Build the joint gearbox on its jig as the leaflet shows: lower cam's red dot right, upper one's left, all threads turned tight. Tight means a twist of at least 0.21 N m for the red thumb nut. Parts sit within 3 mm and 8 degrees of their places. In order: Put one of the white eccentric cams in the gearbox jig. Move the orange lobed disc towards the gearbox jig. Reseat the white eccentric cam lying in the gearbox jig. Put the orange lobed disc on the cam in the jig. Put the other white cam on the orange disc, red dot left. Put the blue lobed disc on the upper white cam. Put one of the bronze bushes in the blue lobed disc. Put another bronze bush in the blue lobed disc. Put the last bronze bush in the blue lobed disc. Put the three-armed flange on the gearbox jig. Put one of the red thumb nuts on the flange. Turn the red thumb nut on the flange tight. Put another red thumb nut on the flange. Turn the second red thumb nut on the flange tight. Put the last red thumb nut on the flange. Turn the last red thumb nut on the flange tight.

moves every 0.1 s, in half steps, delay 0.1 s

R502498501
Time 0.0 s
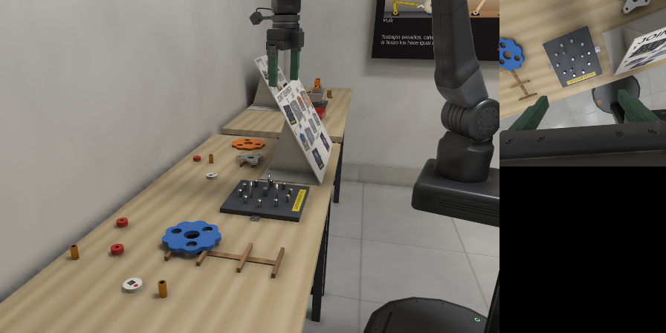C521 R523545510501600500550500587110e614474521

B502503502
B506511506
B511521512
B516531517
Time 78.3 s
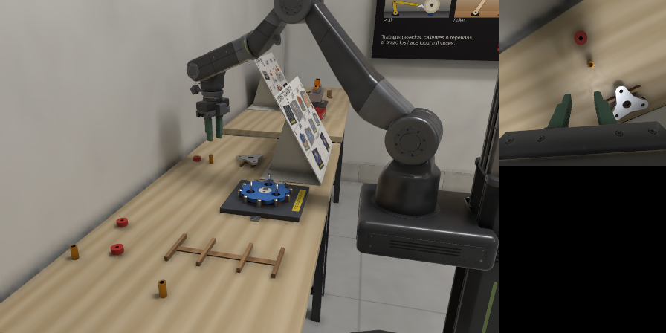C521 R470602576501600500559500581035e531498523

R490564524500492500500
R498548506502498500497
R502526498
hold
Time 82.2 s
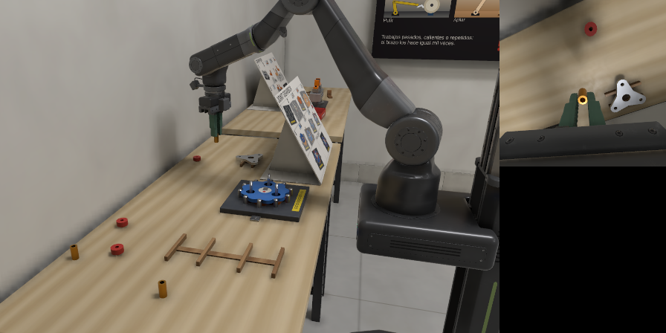C521 R474596565500600501553499585014e536491517

R544498401
R542498401498498500500
R542498401
R544498403
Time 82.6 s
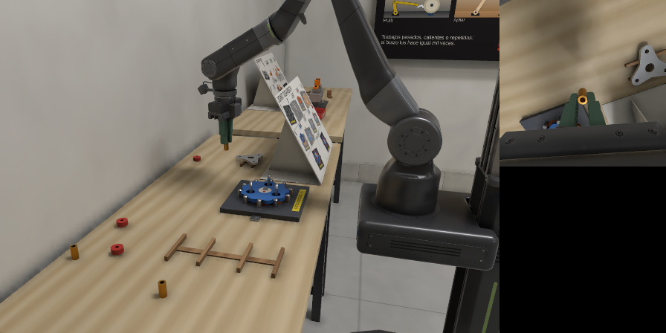C521 R484596544500600500552500585014e544481505

R544498401
R544500401
R544500403
R544500405
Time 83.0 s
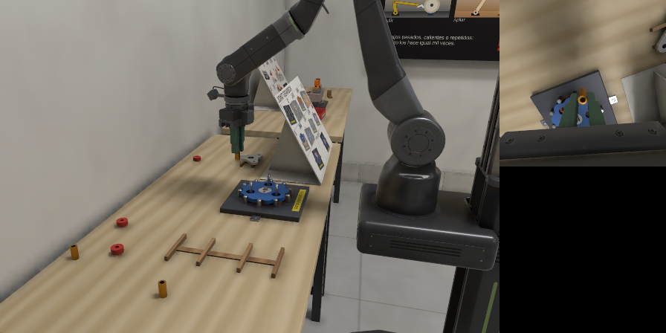C521 R493596522500600500552499585014e553475495

R540506409
R535514421
R523526452
R512532480
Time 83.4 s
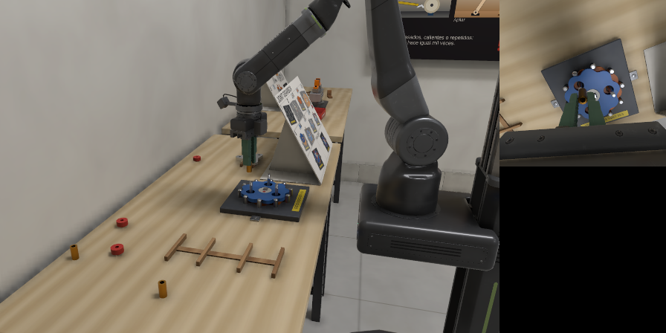C521 R501598504500600501552499585014e561471486

R504522496
hold
hold
hold
hold
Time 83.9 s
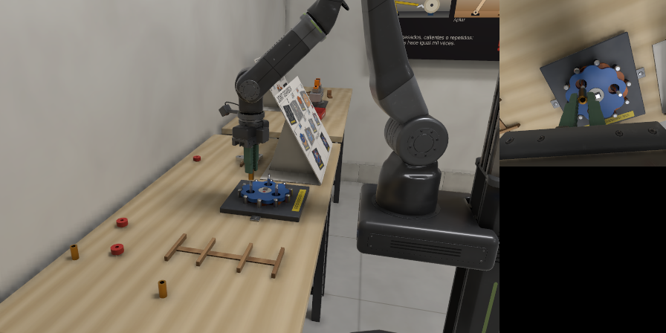C521 R502602503500600500552500585014e558472485

hold
R500500502
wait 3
R502500500
R502506500
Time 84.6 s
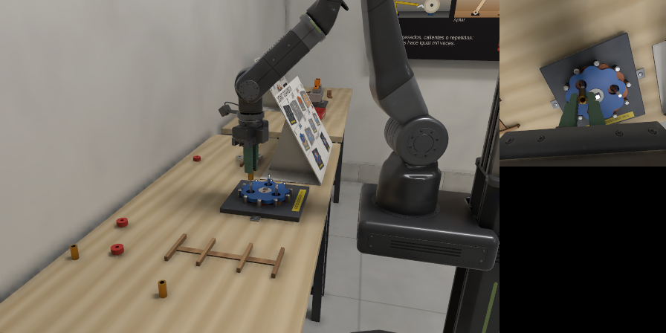C521 R502602503500600500552500585014e558472485

R502510500
R502510500
R502508500
R502508500
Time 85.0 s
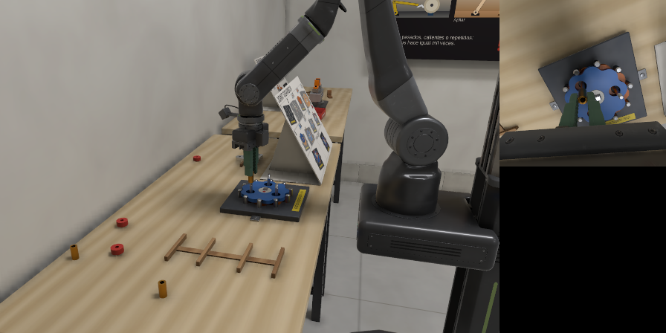C521 R502604503501600500552500585014e556473486

R502510500
R502510500
R502510500
R502510500
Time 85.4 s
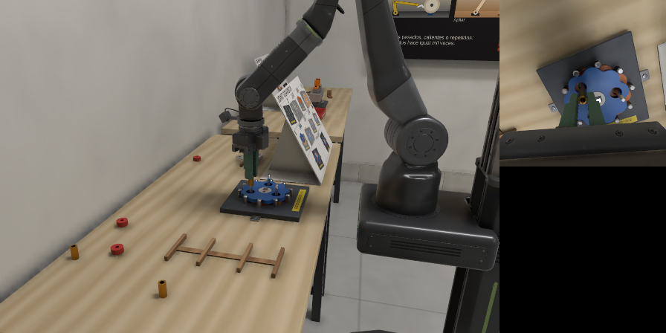C521 R502607503501600500552500585014e554474486

R502510500
R502508500
R502508500
R502510500
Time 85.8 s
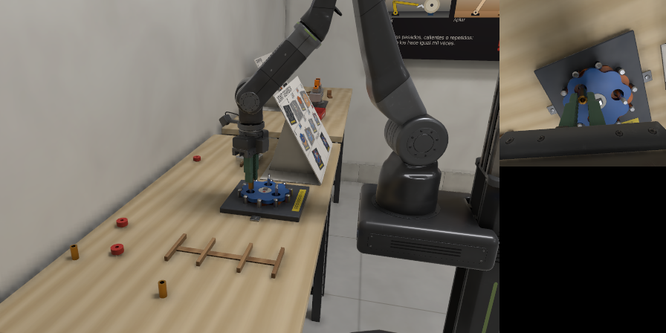C521 R502609503501600500552500585014e552475486

R502510500
R502508500
R502508500
R502510500
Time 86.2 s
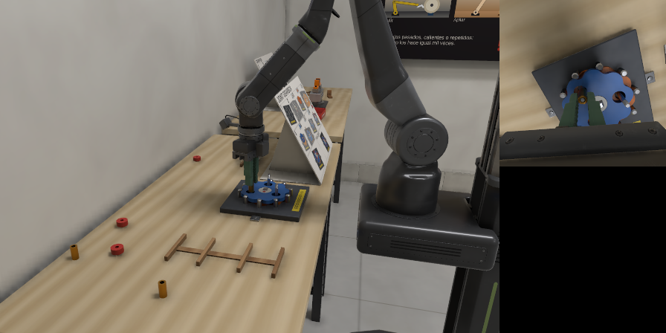C521 R502611503500600500552500585014e551476486

R502510500
R502510500
R502510500
R502510500
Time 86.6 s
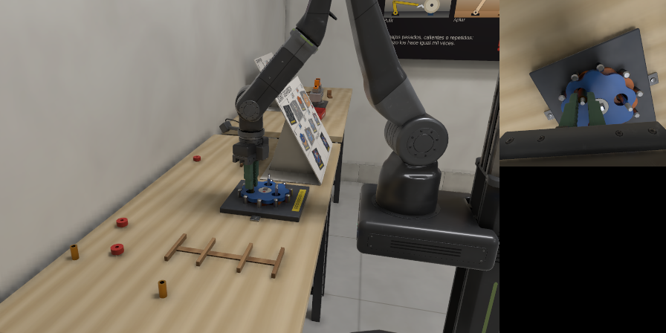C521 R502614503501600500552500585014e548477486

R502508500
R502508500
R502506500
hold
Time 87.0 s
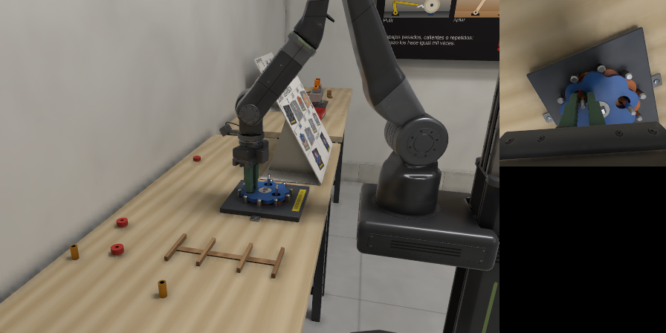C521 R502616503501600500552500585014e546478486

hold
R502502500500500500510
hold
hold
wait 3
